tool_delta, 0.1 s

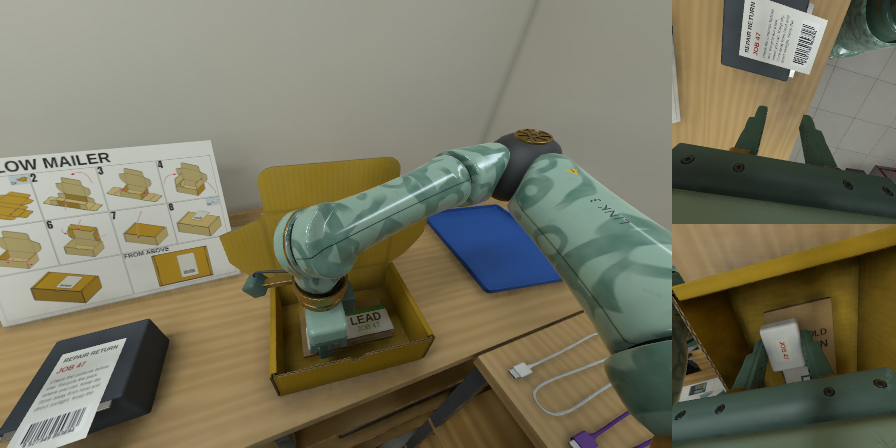R -21 371 183, 0 100 0, -22 0 98, 39. L -399 241 47, 1 100 0, 34 0 -94, 40. Base. Head -20 37. Camera 411, 0 60 80, 100 0 0

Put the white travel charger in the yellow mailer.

R500500506500500500497 L500500500 E501500
